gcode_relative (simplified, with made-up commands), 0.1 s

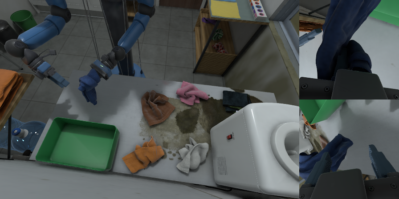R 494 -114 935, 23 63 -74, -26 -69 -67, 80. L 494 27 973, 86 -49 -11, 47 87 -16, 10. Base. Camera 824 367 1540, -45 -5 -89, -14 99 2

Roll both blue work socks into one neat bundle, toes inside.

T2 G91 G1 X0.0 Y0.2 Z3.9 A3.2 B-2.1 C-0.5 S5.9
